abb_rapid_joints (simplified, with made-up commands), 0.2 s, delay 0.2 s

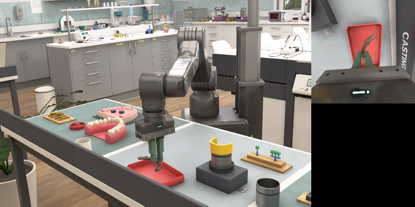R joints -78 66 30 0 84 -45, 274 699 64, 0 0 -100, 84 55 0, 12. Torso joints 433. Base. Camera 228 1702 515, 4 -96 -27, -100 -3 -5
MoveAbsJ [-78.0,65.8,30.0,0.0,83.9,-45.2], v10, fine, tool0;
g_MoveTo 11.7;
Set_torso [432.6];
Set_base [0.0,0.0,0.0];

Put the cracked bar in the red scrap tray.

MoveAbsJ [-77.9,67.1,31.9,0.0,80.7,-45.3], v150, fine, tool0;
g_MoveTo 0.0;
Set_base [0.0,0.3,0.0];
